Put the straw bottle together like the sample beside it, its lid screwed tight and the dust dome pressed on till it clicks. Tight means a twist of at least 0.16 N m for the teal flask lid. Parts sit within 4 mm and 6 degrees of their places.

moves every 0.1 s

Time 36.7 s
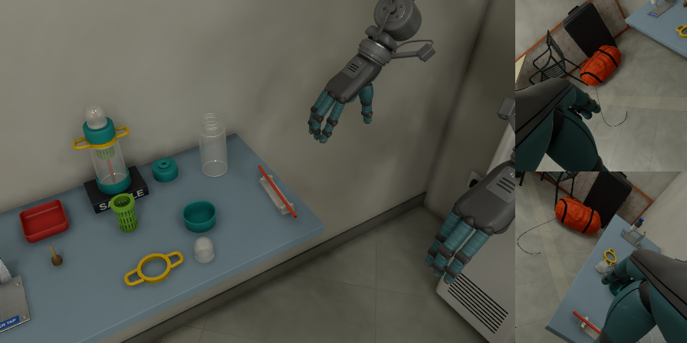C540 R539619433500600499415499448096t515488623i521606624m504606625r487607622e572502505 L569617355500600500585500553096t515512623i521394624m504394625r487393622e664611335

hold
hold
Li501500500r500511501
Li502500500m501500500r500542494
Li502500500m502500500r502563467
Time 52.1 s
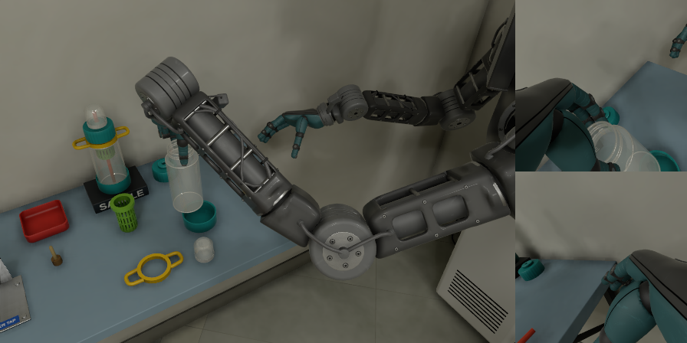C540 R509671490443557441428500569096t515488623i521606624m504606625r487607622e639668528 L459628426499600501528501404044t515484624i524426625m506424625r490457556e530628367

L519522497
L511523498502500501500
L504523499
L500518500
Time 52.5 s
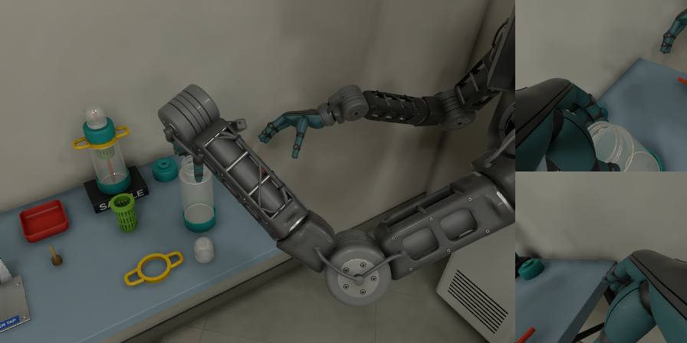C540 R509671490443557441428500569096t515488623i521606624m504606625r487607622e639668528 L464636425497600503529504404044t515484624i524426625m506424625r490457556e535637362

L500512500
hold
hold
L500501500
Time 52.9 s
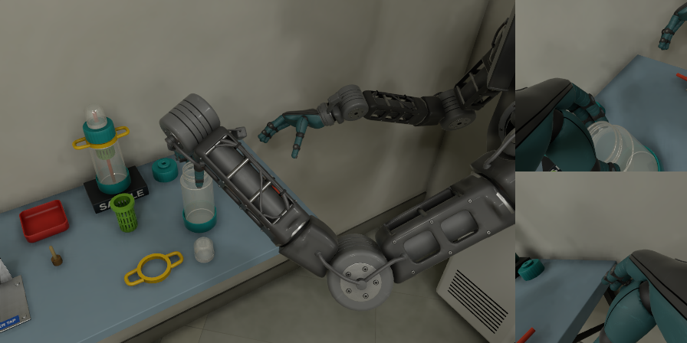C540 R509671490443557441428500569096t515488623i521606624m504606625r487607622e639668528 L464640425497600503528504404044t515484624i524425625m506424625r490457556e536638361

hold
Lt502483497i499508499m500509498
Lt500494500i500503500m500503500
Lt500501500i500499500m500499500
Lt500503500i500497500m500497500
Lt500504500i500496500m500496500
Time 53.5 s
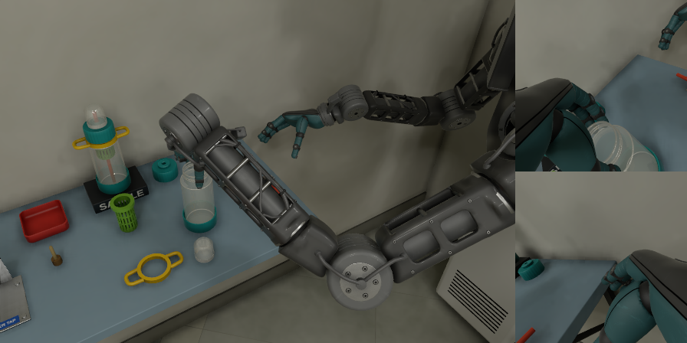C540 R509671490443557441428500569096t515488623i521606624m504606625r487607622e639668528 L464640425497600503528504404048t515486624i524424625m506423626r490457556e536638361

Li500497500
Lt500502500
L500500500
L500498500t500505500i500494500m500494500r500501502
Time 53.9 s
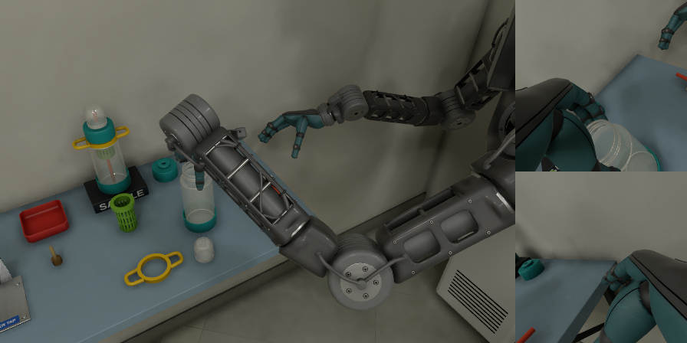C540 R509671490443557441428500569096t515488623i521606624m504606625r487607622e639668528 L464641425497600503528504404054t515489624i524421625m506419626r490457556e536638361

L500486500t500516500i500482500m500482500r500501505
L498473498i499483500r500503506
L491466488499495500500r500502506
L483469475499490499500r500501505
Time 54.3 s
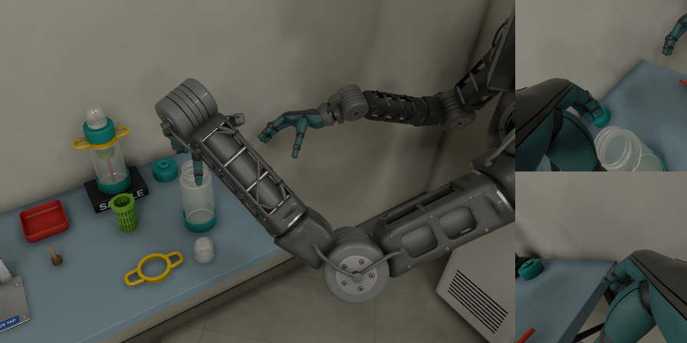C540 R509671491443557441428500569096t515488623i521606624m504606625r487607622e639668528 L463632423497600503531504405087t515505624i524403625m507402626r490460562e533634362

L477486464499489499500
L473507458499490499500r500500502
L473524459499491499500
L476534463499493499500
